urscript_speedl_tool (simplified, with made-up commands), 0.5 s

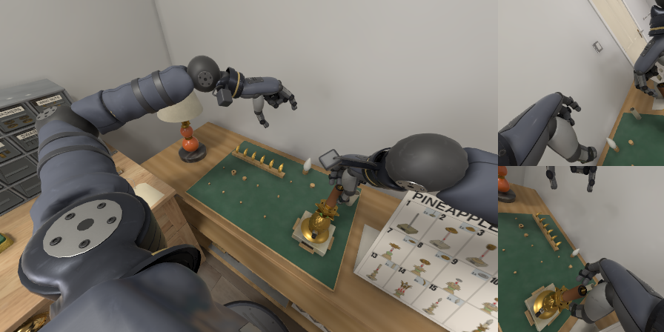R 220 349 263, 1 100 0, 15 0 99, 41, tips 15 19 124, 24 75 125, 6 75 125, -10 40 65, -21 39 59. L 86 250 452, 49 86 12, -84 50 -21, 50, tips 15 -2 124, 15 -92 126, 7 -43 74, -10 -40 66, -21 -39 59. Base. Camera 611, 0 71 70, 100 0 0

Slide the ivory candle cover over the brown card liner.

right: speedl(in_tool([-0.007, 0.009, -0.055, 0.00, 0.00, 0.03]), a=5)
right: rq_move(146)
right: set_thumb([0.000, 0.000, 0.000])
right: set_index([0.000, 0.000, 0.000])
right: set_middle([0.000, 0.000, 0.000])
right: set_ring([0.000, 0.000, 0.000])
right: set_little([0.000, 0.000, 0.000])
left: speedl(in_tool([0.000, 0.000, 0.000, 0.00, 0.00, 0.00]), a=5)
left: rq_move(120)
left: set_thumb([0.000, 0.000, 0.000])
left: set_index([0.000, 0.000, 0.000])
left: set_middle([0.000, 0.000, 0.000])
left: set_ring([0.000, 0.000, 0.000])
left: set_little([0.000, 0.000, 0.000])
set_base([0.000, 0.000, 0.000])
